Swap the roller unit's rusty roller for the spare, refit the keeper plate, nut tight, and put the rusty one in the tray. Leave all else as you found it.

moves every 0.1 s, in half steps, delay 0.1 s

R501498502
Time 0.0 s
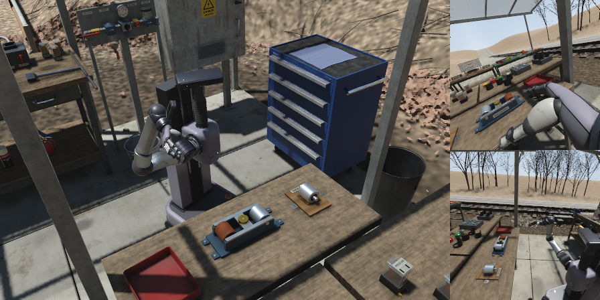C536 R456697525584542467463501407081t513490603i518589604m503590605r489590602e400748564

R501496502
R501492502e500494500
R501482502e500484500
R501472502e500474500
R501462502e498464501
R501452502e500454500
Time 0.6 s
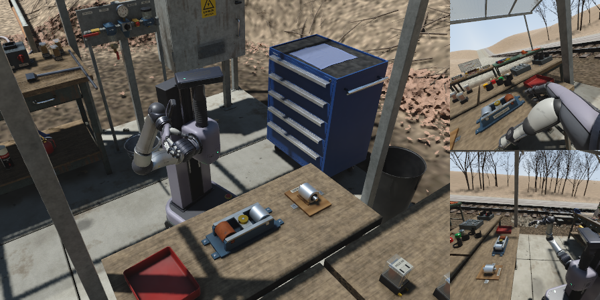C536 R456695525584542467463502407081t513490603i518589604m503590605r489590602e400746564

R504444502e500446500
R504434502e503438500
R504434502e503438500
R501434502e503438500
R501440502e500442500
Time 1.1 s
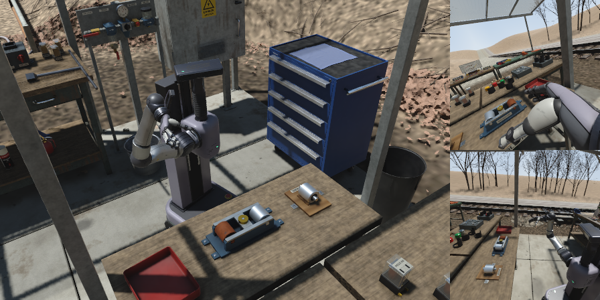C536 R456684525584542467463501407081t513490603i518589604m503590605r489590602e400736564

R500442500e500444500
R501446502e499448498
R501442502e500444500
R501442502e500444500
R501442502e498444501
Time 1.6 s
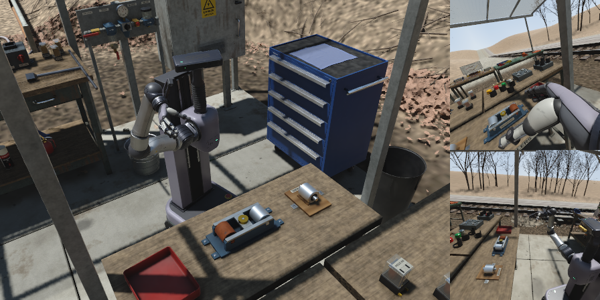C536 R456672525584542467463501407081t513490603i518589604m503590605r489590602e400724564

R501444502e497446500
R501442502e497444500
R501440502e499442498
R503436500e500438500
R503436500e500438500
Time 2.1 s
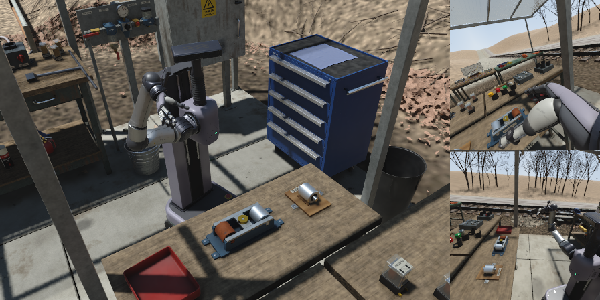C536 R456661525584542467463501407081t513490603i518589604m503590605r489590602e400713564

R501438502e500440500
R503438503e500440500
R503440503e500442500
R503440503e500442500
R501442502e498444501
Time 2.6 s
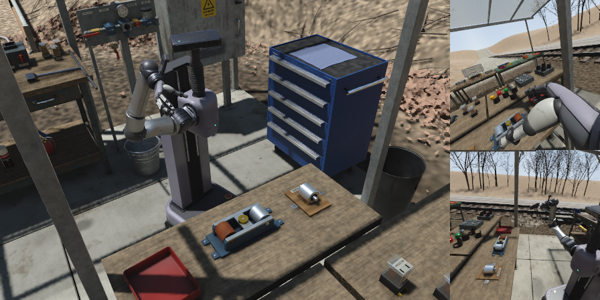C536 R456649525584542467463501407081t513490603i518589604m503590605r489590602e400701564

R501444502e498446501
R501446502e498448501
R503446500e500448500
R503448500e499450498
R503444500e499446498
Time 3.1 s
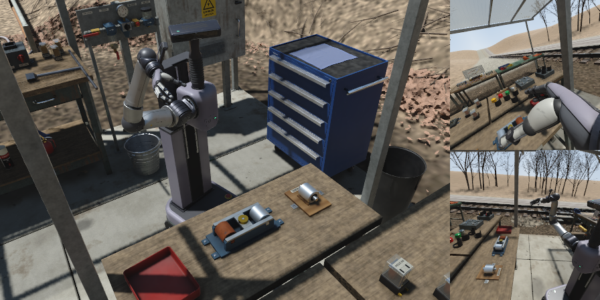C536 R456639525584542467463501407081t513490603i518589604m503590605r489590602e400690564

R501440502e500442500
R501440502e500444500
R503442503e500444500
R503442503e500444500
R503442503e500444500
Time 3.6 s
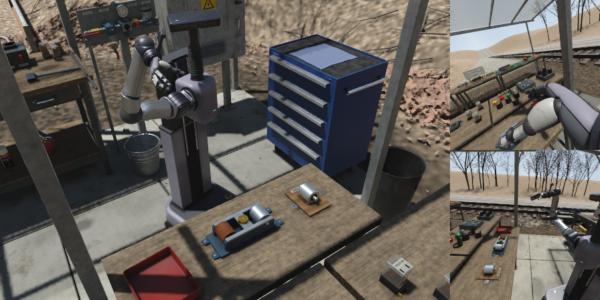C536 R456628525584542467463501407081t513490603i518589604m503590605r489590602e400679564

R501444502e500446500
R501450502e497450500
R503458500e494456499
R503466500e494466499
R504476502e494480499
